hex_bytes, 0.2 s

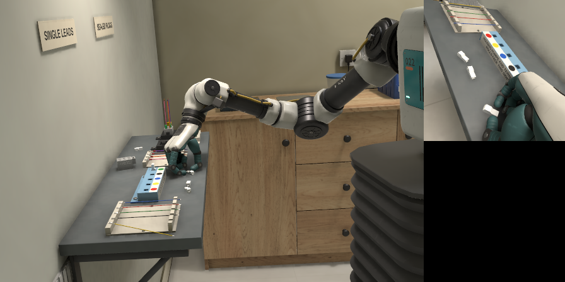R -90 422 1148, 16 97 -18, -77 0 -64, 6, tips 18 32 106, 18 62 107, 7 43 74, -10 40 66, -21 39 59. Base. Camera 1267, -2 28 96, 100 7 0

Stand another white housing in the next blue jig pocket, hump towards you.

800800800800800800FFF7FB8207FD8027E7800800800800800800800800800800800800800
